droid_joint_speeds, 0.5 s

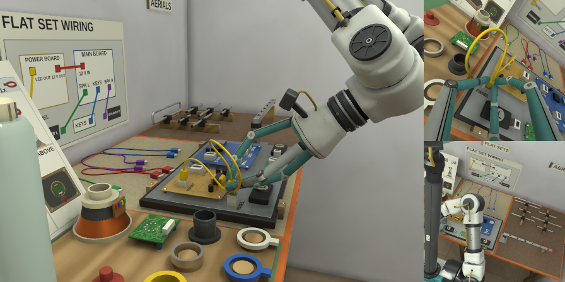R joints 148 -16 -100 120 -104 91 42, 462 143 805, 77 -2 -64, 5 -100 9, 6, tips 0 -15 201, 6 3 200, -6 3 199. Torso joints 115. Base. Camera 321 669 1042, 32 -90 -29, -94 -33 1

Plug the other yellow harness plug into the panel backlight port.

[-0.01, -0.02, -0.01, 0.00, -0.01, 0.00, 0.02, 0.96, 0.000, 0.000, 0.000, 0.000, 0.000, 0.000, 0.000, 0.000, 0.000, 0.000, 0.000, 0.000, 0.000]
